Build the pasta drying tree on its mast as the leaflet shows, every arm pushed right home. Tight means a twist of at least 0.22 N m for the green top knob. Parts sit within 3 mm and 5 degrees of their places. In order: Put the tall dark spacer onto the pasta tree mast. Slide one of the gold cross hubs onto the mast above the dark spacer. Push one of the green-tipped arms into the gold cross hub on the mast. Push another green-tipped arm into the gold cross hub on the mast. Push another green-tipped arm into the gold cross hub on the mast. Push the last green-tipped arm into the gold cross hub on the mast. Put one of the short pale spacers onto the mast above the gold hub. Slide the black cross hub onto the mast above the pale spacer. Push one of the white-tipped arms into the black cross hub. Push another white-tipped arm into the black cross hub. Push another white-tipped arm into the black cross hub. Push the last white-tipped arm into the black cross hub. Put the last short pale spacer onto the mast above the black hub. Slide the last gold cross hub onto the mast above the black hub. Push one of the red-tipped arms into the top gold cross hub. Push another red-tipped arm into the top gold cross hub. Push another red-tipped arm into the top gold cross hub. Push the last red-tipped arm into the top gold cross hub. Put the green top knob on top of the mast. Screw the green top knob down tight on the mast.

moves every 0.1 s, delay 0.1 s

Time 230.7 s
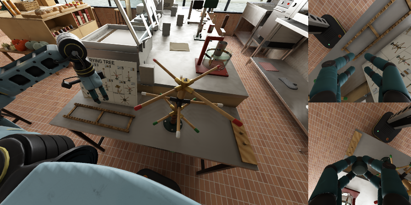C551 R604546294500600500405500469011t519486630i519513630m481514630r481487630e614522226 L436589332500600500446500584021t518518631i519481631m481481631r481519631e380553283

R460499515500477501500
R459500516500476501500
R459501516500476501500
R459500516501476501500e487492522
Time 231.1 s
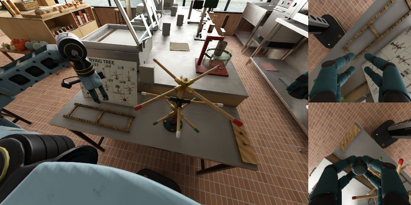C551 R590546300500600499418500443011t519486630i519513630m481514630r481487630e611520234 L436589332500600500446500584021t518518631i519481631m481481631r481519631e380552283

R459500515501476501500
R459500515501476501500
R459500515500477500500
R460500516500477500500
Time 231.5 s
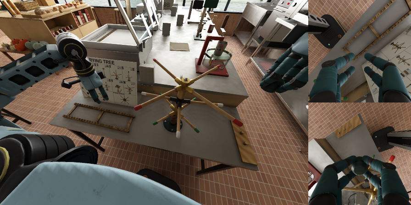C551 R576546306500600500438500422011t519486630i519513630m481514630r481487630e606518243 L436589332500600500446500584021t518518631i519481631m481481631r481519631e380553283

R460500516500476501500e479494525
R460500515501476501500
R459500515501476501500
R459500515501477500500
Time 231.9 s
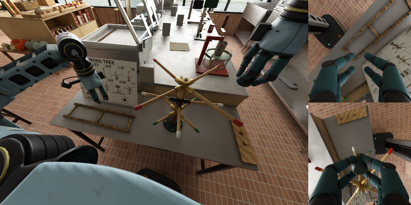C551 R562546312500600499463499407011t519486630i519513630m481514630r481487630e598516252 L436589332500600500446500584021t518518631i519481631m481481631r481519631e380552283

R459501515501476500500
R460500515501476501500e472498523
R460500515500476501500e469498522
R460500515501477501500e468499521
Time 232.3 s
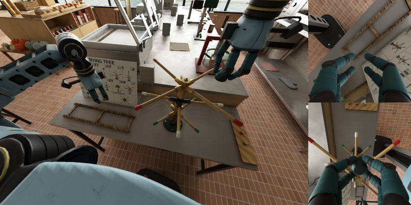C551 R547546318500600499491499400011t519486630i519513630m481514630r481487630e588515260 L436589332500600500446500584021t518518631i519481631m481481631r481519631e380552283

R460501515501477500500e466501521
R463503514501478500500e467503519
R467505513501479500500e470504516
R475507509501484501500
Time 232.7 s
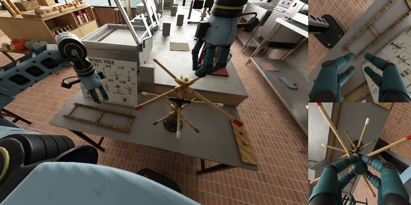C551 R533547324501600499519499402011t519486630i519513630m481514630r481487630e576516267 L436589332500600500446500584021t518518631i519481631m481481631r481519631e381553283

R484506505501489501500
R492503502
hold
hold
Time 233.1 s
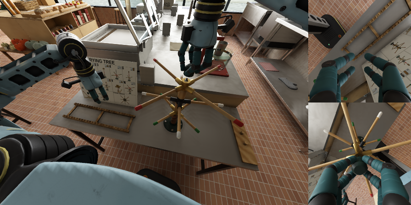C551 R527549327500600500532500405011t519486630i519513630m481514630r481487630e573517269 L436589332500600500446500584021t518518631i519481631m481481631r481519631e381552283

hold
R501500498
hold
L502499498
R501499498i501483492m501483492r501517492
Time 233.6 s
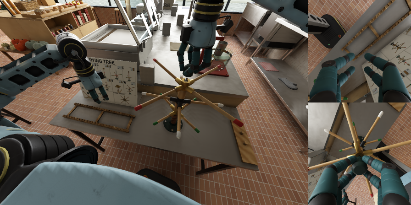C551 R527549327500600500532500405011t519486630i519513630m481514630r481487630e573517269 L436589332500600500446500584021t518518631i519481631m481481631r481519631e381552283

hold
L501499499
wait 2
R501501498
R501503498
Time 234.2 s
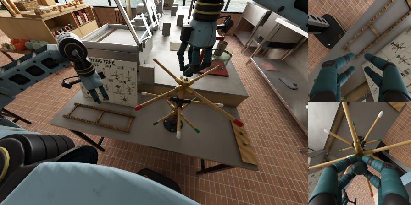C551 R527549327500600500532500405011t519486630i519513630m481514630r481487630e573517269 L437589332500600500446500584021t518518631i519481631m481481631r481519631e381552283

R502505498
R502506498
R501506498
R500506498
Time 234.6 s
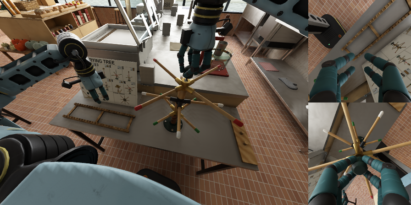C551 R528551327500600500532500405011t519486630i519513630m481514630r481487630e574518269 L437589332500600500446500584021t518518631i519481631m481481631r481519631e381552283

R500506498
R501507498
R501507498
R501506498
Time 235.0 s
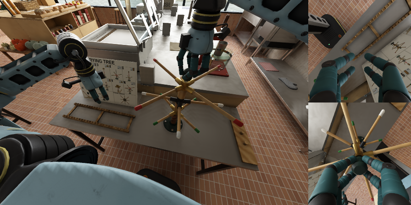C551 R528554326500600500532500405011t519486630i519513630m481514630r481487630e575519270 L437589332500600500446500584021t518518631i519481631m481481631r481519631e381552283

R501506498
R501506498
R501505498
R501499498i501483493m501482492r501518492
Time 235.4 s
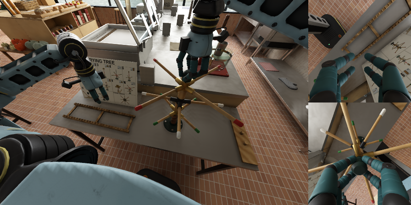C551 R528555327500600500531500405011t519486630i519513629m481513630r481487630e576520270 L437589332500600500446500584021t518518631i519481631m481481631r481519631e381552283

Ri501484493m501483492r501518492
hold
hold
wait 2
R501499498500522500500t499519490i501472483m501471482r501530482
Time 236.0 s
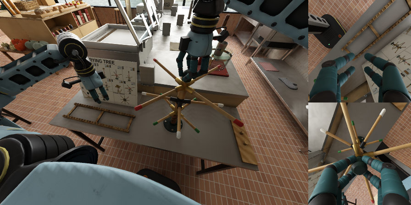C551 R528555326500600500532500405011t519486630i519513629m481513630r481487630e576520270 L437589332500600500446500584021t518518631i519481631m481481631r481519631e381552283

R501499498500545500500t499527484i501463472m501462471r501539471e497495498
R501499498500562500500i501462471m501461470r501539470
R501499498500566500500i501463472m501461471r501538471e496490496
R501499498500567500500t500526484i500463472
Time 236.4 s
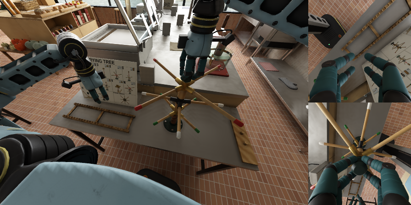C551 R528555326500600500480500402008t519487629i519512629m481512629r481488629e575517269 L437589331500600500446500584021t518518631i519481631m481481631r481519631e381552283

R501499498500567500500
R501498498500567500500e495490495
R502498498500567500500
R502498498500567500500e494488494
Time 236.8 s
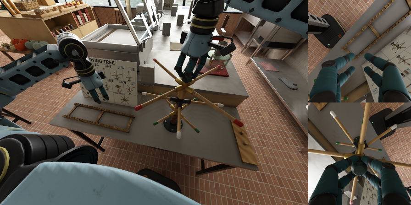C551 R527555327500600500415500447005t521491627i519511629m481511629r481488629e575514267 L437589331500600500446500584021t518518631i519481631m481481631r481519631e381552283

R502498498500567500500t498522486
R502498497500567500500e493489495
R502498497500567500500
R501498497500567500500e491489494
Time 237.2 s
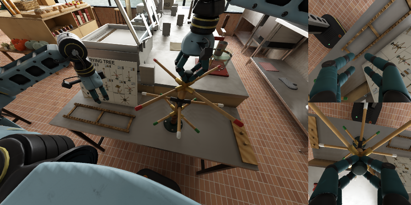C551 R528555327500600500403500526004t521491627i519511629m481512629r481488629e573511265 L437589331500600500446500584021t518518631i519481631m481481631r481519631e381552283

R501498497500567500500
R501498497500567500500e489489494
R501498497500567500500
R501498497500567500500e489489494
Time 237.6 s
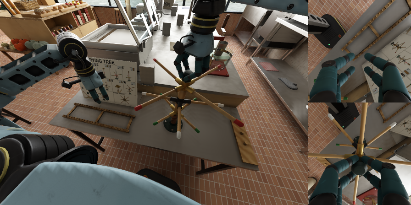C551 R528555326500600500453500588004t521491627i519511629m481512629r481488629e570506262 L437589331500600500446500584021t518518631i519481631m481481631r481519631e381552283

R501498497500567500500
R501498497500567500500e494495498
R501498497500567500500e499501501
R501498497500567500500
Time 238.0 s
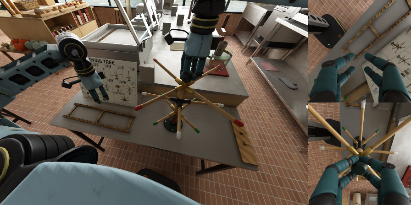C551 R528555327500600500532500595004t521491627i519511629m481512629r481488629e568504261 L437589331500600500446500584021t518518631i519481631m481481631r481519631e381552283

R501498497500567500500e499501501
R501498497500567500500
R501498497501567500500e500501501
R500498497501566500500
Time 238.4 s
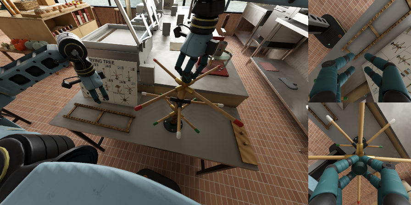C551 R528555326500600499591500541004t521491627i519511629m481511629r481488629e568504261 L437589331500600500446500584021t518518631i519481631m481481631r481519631e381552283

R500498497501566500500e500501501
R500498498500567500500
R500498498500564500500t498522487i500464473m500463472
R501498498501545500500t498515492i500472483m500472482r500529482
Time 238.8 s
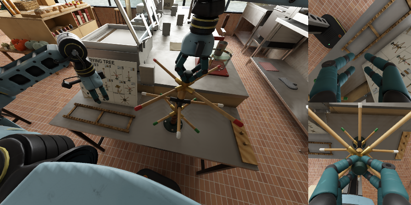C551 R527555326500600499593500463004t521491627i519511629m481511629r481488629e567504261 L437589331500600500446500584021t518518631i519481631m481481631r481519631e380552283

R501498498501523500500t498499500i500493497m500493496r500508496
Rt498488503i500510502m500509501r500491501
R501498498500498500500t498486503i500513502m500512502r500489502e496499500
R500498498500477500500t499486503i500514502m500512502r500488502e499502502
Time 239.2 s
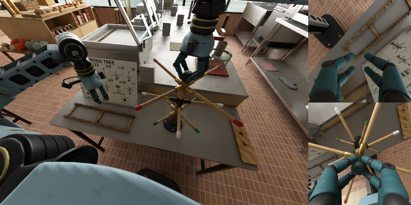C551 R528555326500600500578500437013t520485629i519514629m481515629r481484630e567503260 L437589332500600500446500584021t518518631i519481631m481481631r481519631e380552283

R500499499500455500500t499491502i500508502m500507502r500491502
R500500499500439500500t500498501i500502501m500502501r500497501
R501500499500434500500t500502500i500499500r500501500e509512508
R502500498500433500500m500499500
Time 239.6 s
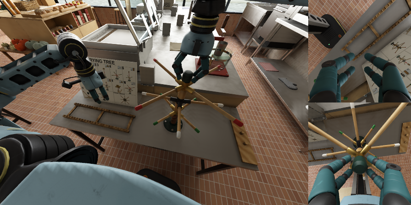C551 R528555327500600500599500485034t519474632i519524631m481524631r481475632e569506262 L437589332500600500446500584021t518518631i519481631m481481631r481519631e381552283

R501500498500433500500e507510507
R500500498500433501500
R500500498500434501500
R501500498500434500500e505511507
